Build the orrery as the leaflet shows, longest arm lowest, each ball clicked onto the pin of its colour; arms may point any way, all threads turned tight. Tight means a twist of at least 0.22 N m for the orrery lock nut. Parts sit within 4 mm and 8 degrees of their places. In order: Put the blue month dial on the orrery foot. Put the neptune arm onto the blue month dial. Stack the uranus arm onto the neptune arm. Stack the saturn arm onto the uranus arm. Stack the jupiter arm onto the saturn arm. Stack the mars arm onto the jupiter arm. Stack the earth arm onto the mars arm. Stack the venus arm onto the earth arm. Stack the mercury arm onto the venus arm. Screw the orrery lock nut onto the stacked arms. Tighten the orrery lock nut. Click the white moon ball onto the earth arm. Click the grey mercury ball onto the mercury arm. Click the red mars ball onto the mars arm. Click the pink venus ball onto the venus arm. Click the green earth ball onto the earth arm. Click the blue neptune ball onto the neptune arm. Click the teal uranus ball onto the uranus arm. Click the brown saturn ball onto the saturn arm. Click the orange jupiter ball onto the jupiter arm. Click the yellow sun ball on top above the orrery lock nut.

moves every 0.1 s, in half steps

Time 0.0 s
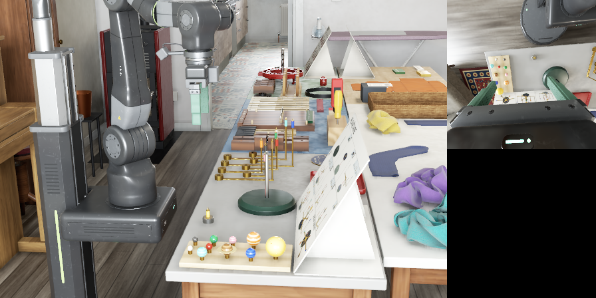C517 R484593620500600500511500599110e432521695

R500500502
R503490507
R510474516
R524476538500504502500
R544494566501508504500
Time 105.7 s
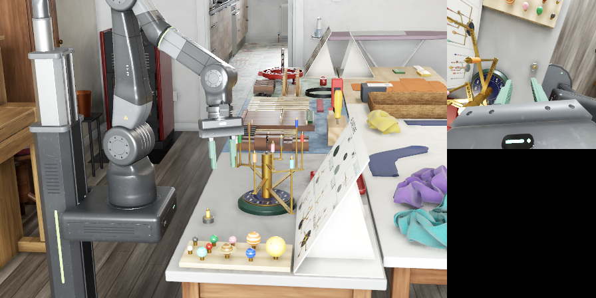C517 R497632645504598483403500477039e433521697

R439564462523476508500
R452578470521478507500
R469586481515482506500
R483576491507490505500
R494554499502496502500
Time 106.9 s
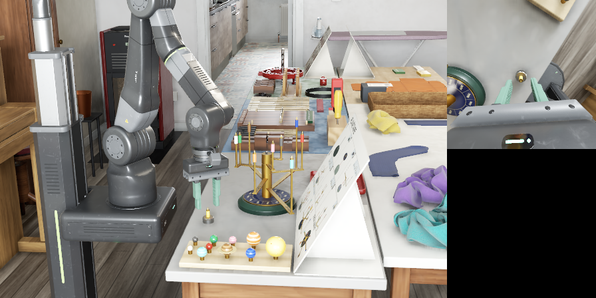C517 R486657638500600500408500460039e451525683

hold
hold
R500500502
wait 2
R500510502
R498524502
R498534500
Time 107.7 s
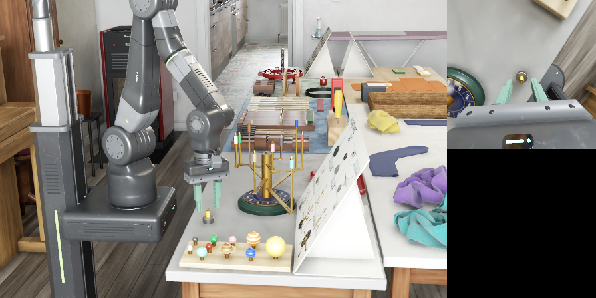C517 R486658639500600500408500460039e453525681

R500536500
R500530500
R500522502
R498512502
hold
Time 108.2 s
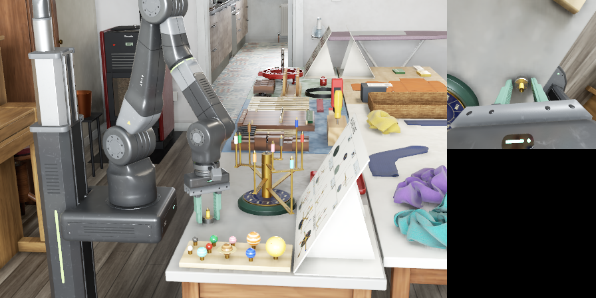C517 R486667639500600500408500460039e459528677

R500498500
R500498500500500500475
hold
hold
hold
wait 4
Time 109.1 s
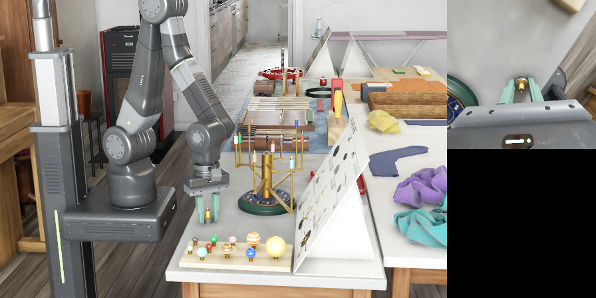C517 R486667638500600500408500460029e459528677

R500476502
R501450504
R511424510500494500500
R523410518500486500500
R538408528500476500500
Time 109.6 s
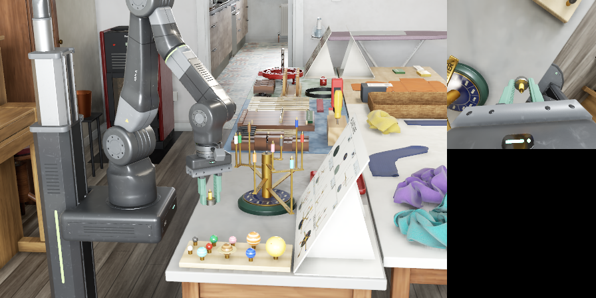C517 R488652640500600500411500455029e448523686

R549418536500466500500
R558432542502464500500
R562442544502464500500
R562448544500464500500
R561452546500462500500
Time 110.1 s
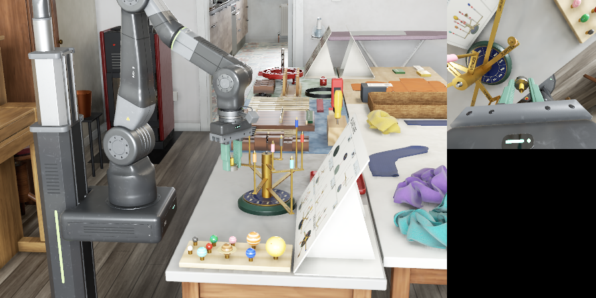C517 R504633651500600499430499429029e441522694

R565450547502462500500
R567450547502464500500
R571454552500466498500
R573464552500468498500
R551494537502478500500
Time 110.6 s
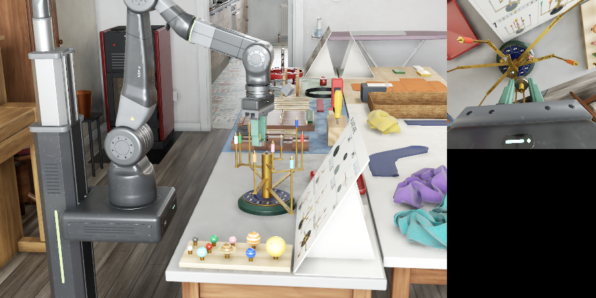C517 R523621665500600499458499409029e446522696

R525524518502490500500
R507524505
R500508502
hold
hold
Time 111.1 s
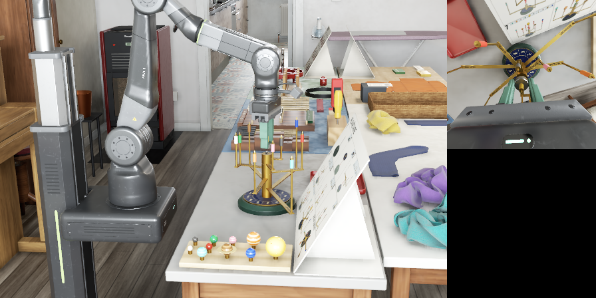C517 R526625667500600500462500408029e450523696

hold
hold
R498498500
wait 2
R496508499
R496518499
R498518500
R498514500
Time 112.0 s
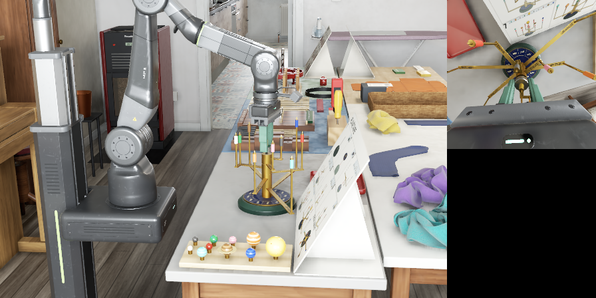C517 R526627667500600500462500408029e451523696

R498508502
hold
hold
R498504500500546500500
R498504500500592500500
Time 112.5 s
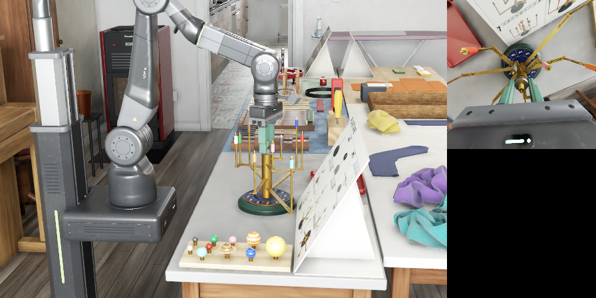C517 R526628667500600500441500419029e451523696

R498504500500610500500
R498504500500612500500
R498504500500612500500
R496504499500612500500
R496506499500612500500
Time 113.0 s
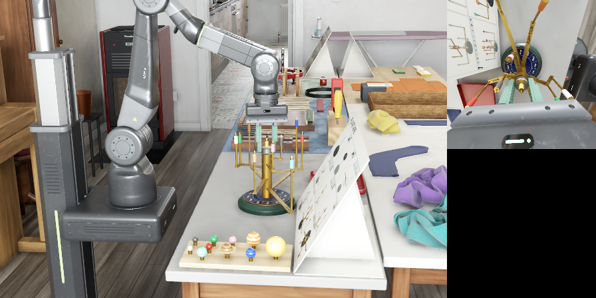C517 R526628667500600500400500509029e451523696

R496506499500612500500
R496506499500612500500
R496506499500612500500
R496506499500612500500
R496506499500610500500
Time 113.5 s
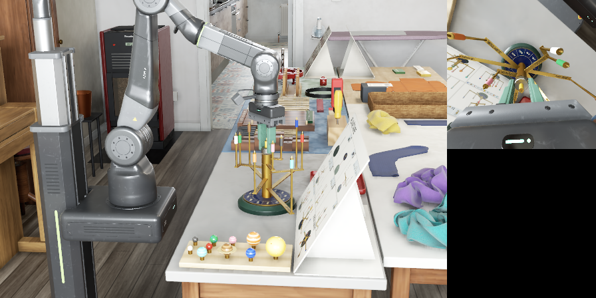C517 R526628667500600500458500591029e451523696

R496506499500610500500
R496506501500612500500
R496506501500612500500
R496506501502612500500
R496506501502612500500
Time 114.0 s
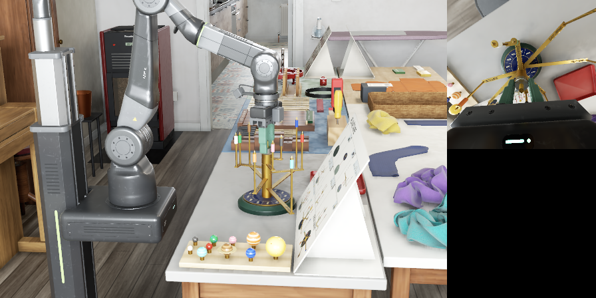C517 R526628667501600500557500582029e451523696

R496506501502612500500
R496506501502612500500
R496506501502612500500
R496506501502612500500
R496506501502612500500
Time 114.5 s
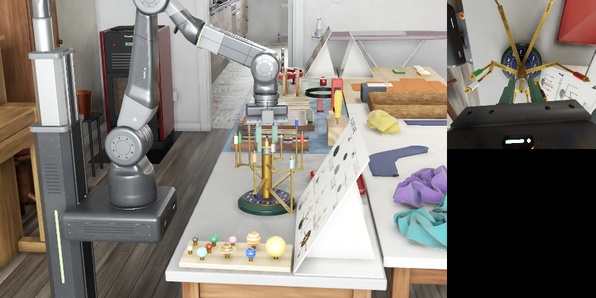C517 R526628667500600500600500493029e451523696

R496506501500612500500
R496506501500612500500
R498506502500612500500
R498506502500612500500
R498506502500612500500
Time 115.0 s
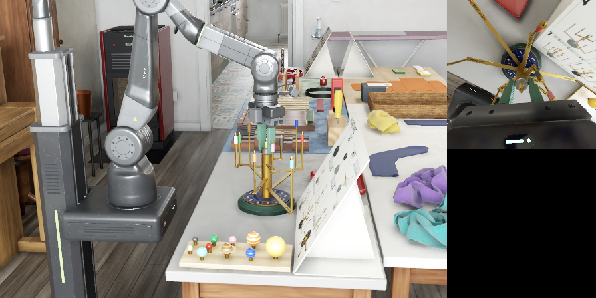C517 R526628667500600500544500410029e451523696

R498506502500604500500
R498506502500564500500
R498506502500524500500
hold
hold
R498506502500500500510
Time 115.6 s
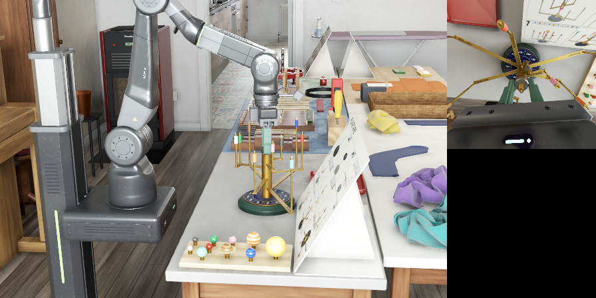C517 R526628667500600500506500400029e451523696

R498506502500500500505
hold
R498502500
hold
hold
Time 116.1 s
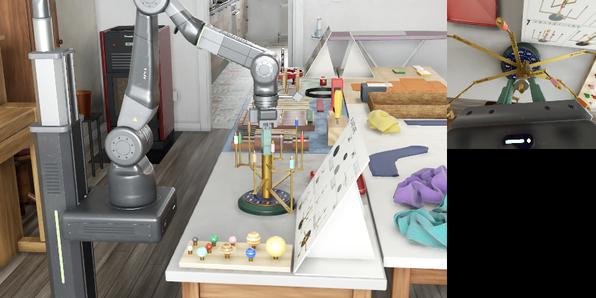C517 R526629667500600500506500400034e452523696

R500498500500492500500
R500498500500454500500
R500496500500414500500
R500496500500394500500
R498496502500390500500
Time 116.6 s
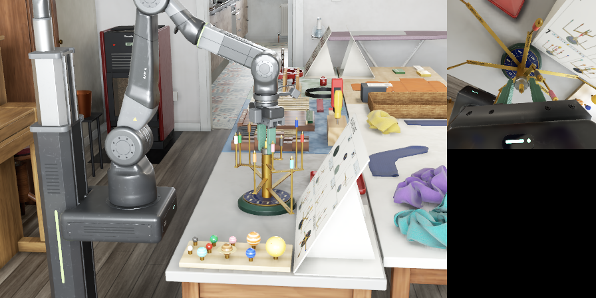C517 R526628667500600500557500418034e452523696

R498498502500390500500
R498498500500390500500
R500500500500390500500
R500500500500390500500
R498500500500390500500
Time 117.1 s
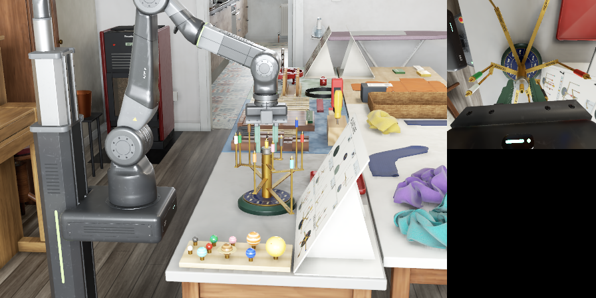C517 R526628667500600500600500508034e451523696

R498498500500390500500
R498498502500390500500
R500498502500390500500
R500500500500390500500
R498500500500390500500
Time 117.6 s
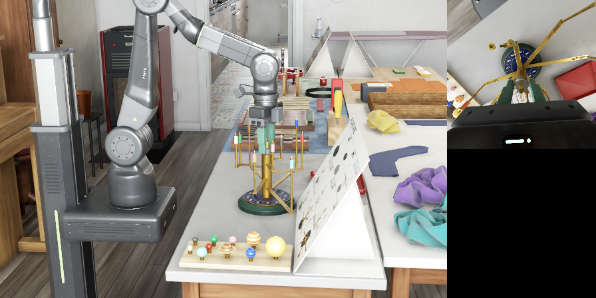C517 R526628667500600500553500585034e451523696

R498500500500390500500
R498498500500390500500
R500500500500390500500
R500500502498390500500
R498500502498390500500
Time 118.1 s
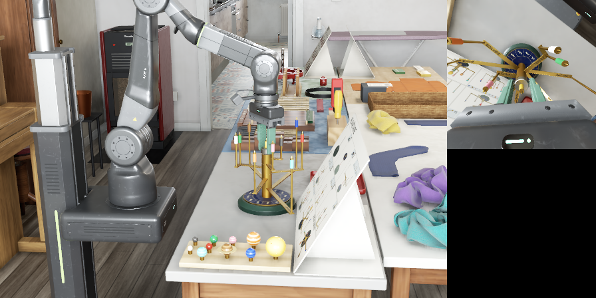C517 R526628667500600500453500588034e451523696

R498498500500390500500
R498498500500390500500
R500500500500390500500
R500500502500390500500
R498498500500390500500
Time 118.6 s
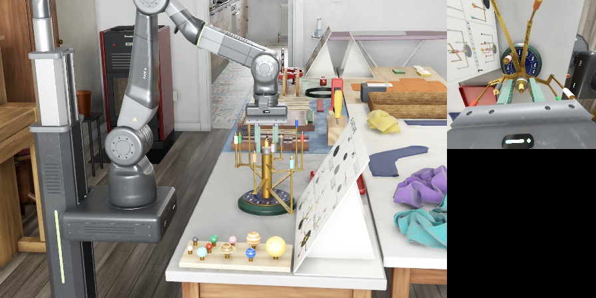C517 R526628667500600500400500494034e452523696

R498498500500390500500
R498500500500390500500
R500500502500390500500
R498500502500398500500
R498498500500436498500
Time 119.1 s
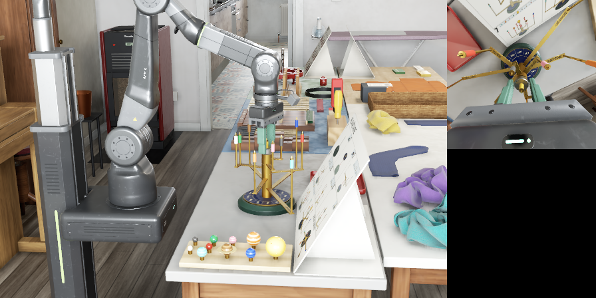C517 R526628667499600500453500412034e452523696

hold
R500500500500498500500
R500500500500500500481
hold
hold
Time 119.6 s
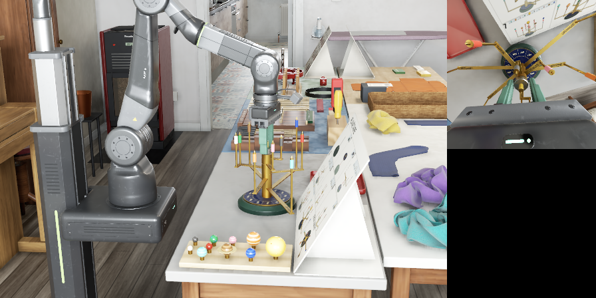C517 R526628667500600500462500408034e451523696

hold
hold
hold
R498500500500508500500
R498500500500546500500
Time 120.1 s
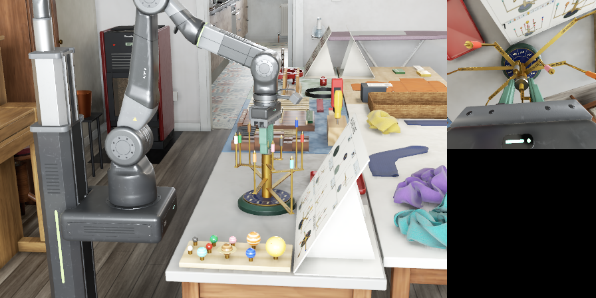C517 R526628667500600500456500410028e451523696

R498500500500588500500
R498500500500606500500
R498500500500610500500
R498500500500610502500
R498500500500610502500
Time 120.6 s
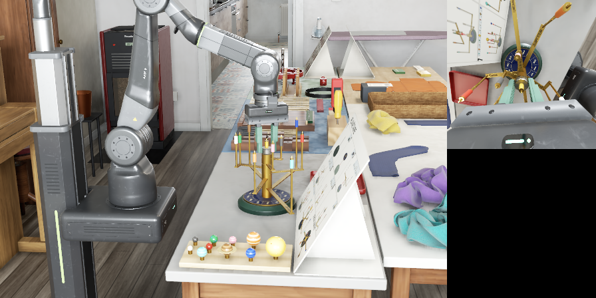C517 R526628667500600500401500489028e451523696

R498500500500610500500
R498500500500610500500
R496500499500610500500
R496500499500610500500
R496500499500610500500
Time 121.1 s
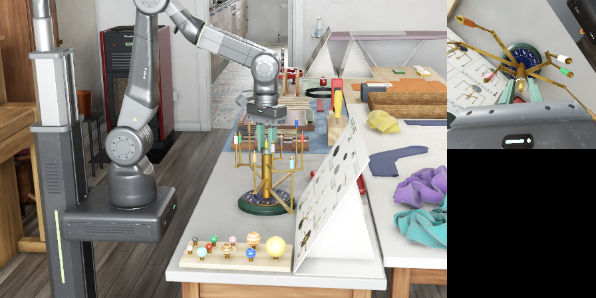C517 R526628667500600500432500573028e451523696

R496500499500610500500
R496500499500610500500
R496500499500612500500
R496500499502612500500
R496500499502610500500
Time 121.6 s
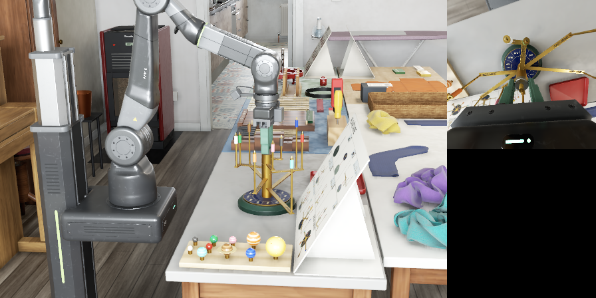C517 R526628667500600500539500592028e451523696

R496500501500610500500
R496500501500610500500
R496500501502610500500
R496500501500610500500
R498500502500610500500
